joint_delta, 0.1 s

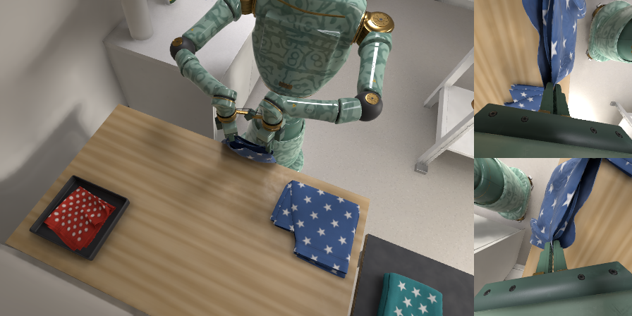R joints 74 31 -73 95 111 -108 -28, 485 -115 152, -2 15 -99, 84 53 6, 4. L joints 87 13 -90 88 112 -114 7, 485 37 169, 10 12 -99, -96 29 -6, 3. Torso joints 358. Base. Camera 1087 95 1090, -48 -14 -86, -37 93 5

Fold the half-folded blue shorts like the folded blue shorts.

R497477502441470509482496 L472486522429460530440502 B500500500
